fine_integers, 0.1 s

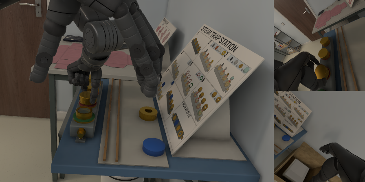R 473 -340 282, 0 0 -100, 100 0 0, 96, tips 15 -12 123, 21 106 124, 4 106 125, -13 107 122, -28 104 102. L 452 53 66, -1 0 -100, 43 -90 0, 26, tips 16 -18 124, 16 -74 125, 6 -45 62, -10 -43 56, -22 -42 51. Base. Camera 478 -603 386, 15 90 -41, 99 -12 11
47321,-34003,28153,-22191,-22202,24,9600,1496,-1205,12306,2111,10566,12424,396,10633,12532,-1254,10669,12162,-2815,10436,10223,45150,5338,6569,30624,6938,-153,2648,1590,-1831,12409,1575,-7422,12540,604,-4537,6247,-1045,-4259,5569,-2203,-4199,5062,0,0,0

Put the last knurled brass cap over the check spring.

47290,-34012,28172,-22200,-22207,9,9600,1492,-1200,12307,2112,10562,12425,393,10631,12533,-1256,10666,12164,-2816,10434,10224,45044,5287,6566,31052,4788,-168,1143,1523,-3522,12032,1729,-5730,12199,605,-4452,6294,-1067,-4284,5540,-2131,-4113,5121,-18,-3,0
